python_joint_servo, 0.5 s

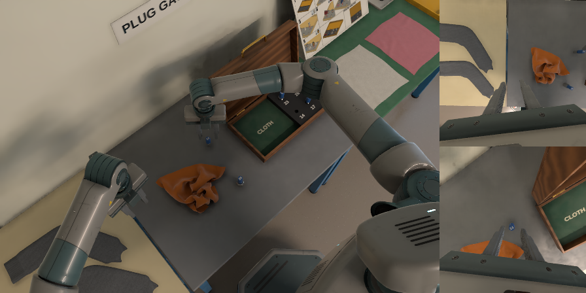R joints 80 24 -86 83 -99 89 -79, 674 -109 88, 0 0 -100, -67 -74 1, 45. L joints 94 45 -84 107 -85 98 -109, 580 235 241, 0 -1 -100, 14 -99 1, 40. Torso joints 713. Base. Camera 200 233 1176, 34 -28 -90, -68 -73 -3
right.servo_j([1.396, 0.412, -1.498, 1.449, -1.733, 1.557, -1.376])
right.gripper.move(0.045)
left.servo_j([1.636, 0.783, -1.459, 1.876, -1.476, 1.702, -1.899])
left.gripper.move(0.040)
torso.move(0.713)
base.move(0.000, 0.000, 0.000)

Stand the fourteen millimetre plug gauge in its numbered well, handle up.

right.servo_j([1.350, 0.399, -1.519, 1.413, -1.772, 1.506, -1.395])
